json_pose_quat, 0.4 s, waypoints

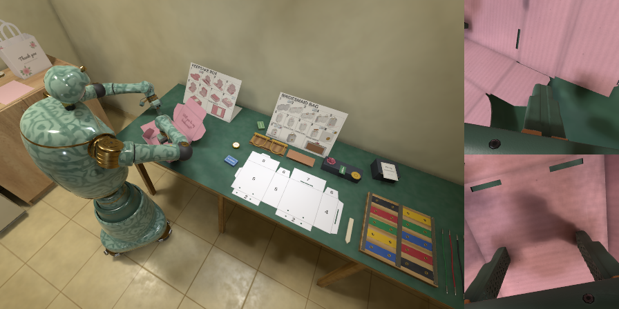R 421 -92 15, 0 0 -100, -98 18 0, 80. L 536 121 56, -6 -53 -85, 17 83 -53, 0. Base. Camera -58 -972 1109, 49 38 -78, 65 -76 3
{"right": {"position": [0.421, -0.092, 0.015], "rotation": [0.001, -0.641, 0.768, 0.000], "gripper": 0.080}, "left": {"position": [0.536, 0.121, 0.056], "rotation": [0.007, -0.089, -0.956, 0.278], "gripper": 0.000}, "base": [0.000, 0.000, 0.000]}

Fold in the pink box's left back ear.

{"right": {"position": [0.420, -0.092, 0.009], "rotation": [0.002, -0.639, 0.769, 0.001]}, "left": {"position": [0.589, 0.089, 0.036], "rotation": [-0.048, -0.103, -0.951, 0.287]}}
